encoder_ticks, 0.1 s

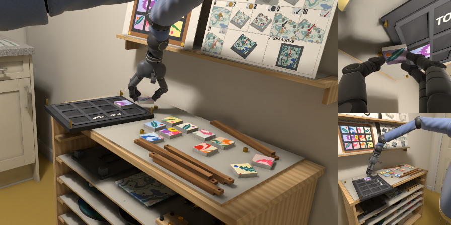R joints 106 33 -122 98 -41 5 28, 881 -82 73, 25 34 -91, -64 76 11, 46, tips 0 -36 176, 15 38 178, -15 28 176. Torso joints 640. Base. Camera -245 -902 493, 80 50 -33, 55 -83 7
3259,2422,664,3162,1577,2109,2364,46,0,-36,176,15,38,178,-15,28,176,640,0,0,2048

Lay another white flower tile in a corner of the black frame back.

3247,2378,682,3143,1586,2147,2315,31,0,-27,174,15,26,176,-15,28,177,641,0,0,2048
